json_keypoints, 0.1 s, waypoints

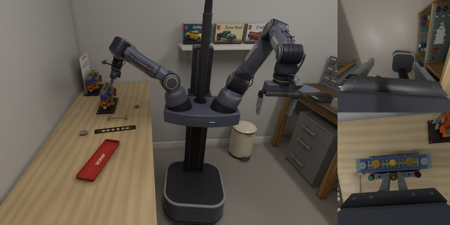R -146 -643 165, 7 -36 -93, -98 -18 0, 19. L 495 237 321, 0 0 -100, 0 -100 0, 110. Base. Camera 1243 -130 697, -88 -6 -47, -7 100 1
{"right": {"points": [-153.5, -599.0, 276.8, -126.2, -639.1, 165.3, -164.9, -646.3, 165.4]}, "left": {"points": [494.7, 236.5, 441.2, 494.6, 171.6, 321.2, 494.5, 301.6, 321.3]}, "base": [0.0, 0.0, 0.000]}

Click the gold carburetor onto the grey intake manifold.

{"right": {"points": [-153.0, -599.0, 265.2, -129.4, -639.9, 153.8, -160.3, -645.8, 153.9]}, "left": {"points": [494.8, 237.1, 441.1, 494.7, 172.1, 321.1, 494.7, 302.1, 321.1]}}
